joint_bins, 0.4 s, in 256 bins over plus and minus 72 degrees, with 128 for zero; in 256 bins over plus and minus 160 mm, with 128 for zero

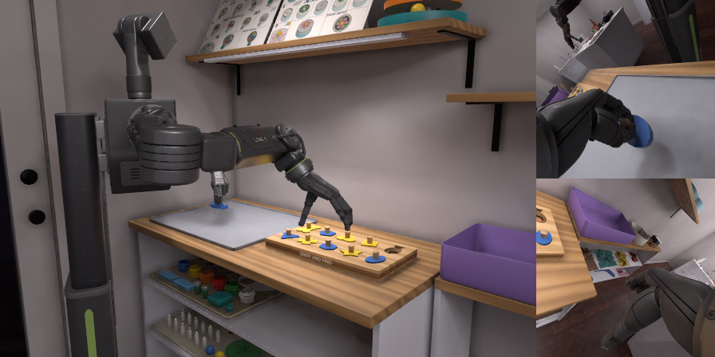R joints 113 97 -116 135 50 -77 74, 401 -395 220, 0 0 -100, 85 -52 0, 81, tips 13 -10 103, 18 89 104, 3 90 105, -11 90 102, -24 88 86. L joints 41 90 -66 97 127 -67 -102, 343 416 100, 0 0 -100, 6 100 0, 9, tips 13 -29 104, 20 -50 105, 5 -52 105, -8 -35 48, -18 -34 43. Torso joints 818. Base. Camera -12 -1190 480, 33 93 -18, 94 -34 -1

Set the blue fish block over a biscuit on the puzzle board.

128 128 128 128 128 128 128 255 128 128 128 128 128 128 128 128 128 128 128 128 128 128 128 128 128 128 128 128 128 128 0 128 128 128 128 128 128 128 128 128 128 128 128 128 128 128 128 146 71 128
